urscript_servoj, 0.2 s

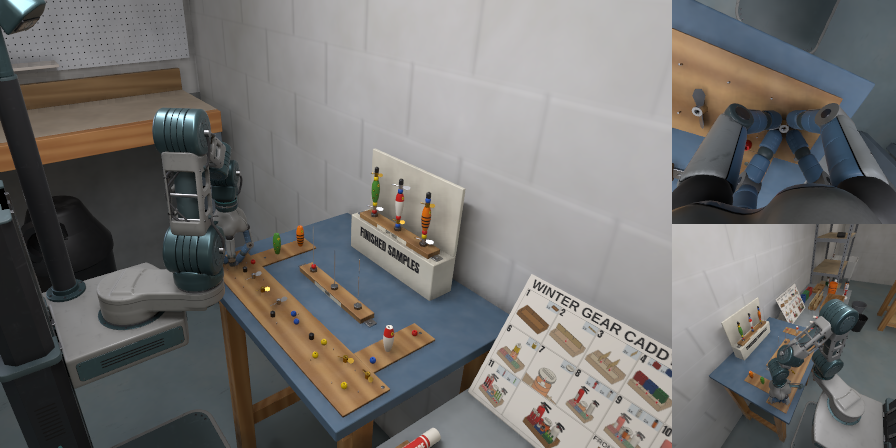R joints 33 -83 -3 139 0 44 -17, 357 99 23, 0 0 -100, 38 92 0, 15, tips 0 -17 157, 18 0 157, 0 17 157, -17 0 157. Torso joints 550. Base. Camera -91 -1057 784, 50 72 -47, 82 -57 1
servoj([0.5755, -1.4547, -0.0541, 2.4255, 0.0029, 0.7707, -0.3021])
rq_move(231)
set_thumb([0.000, -0.017, 0.157])
set_index([0.018, 0.000, 0.157])
set_middle([0.000, 0.017, 0.157])
set_ring([-0.017, 0.000, 0.157])
set_torso([0.550])
set_base([0.000, 0.000, 0.0000])

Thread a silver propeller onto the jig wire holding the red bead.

servoj([0.5749, -1.4541, -0.0483, 2.4295, 0.0019, 0.7626, -0.3014])
rq_move(242)
set_thumb([0.000, -0.013, 0.157])
set_index([0.014, 0.000, 0.157])
set_middle([0.000, 0.013, 0.157])
set_ring([-0.013, 0.000, 0.157])
set_base([0.000, 0.000, 0.0003])
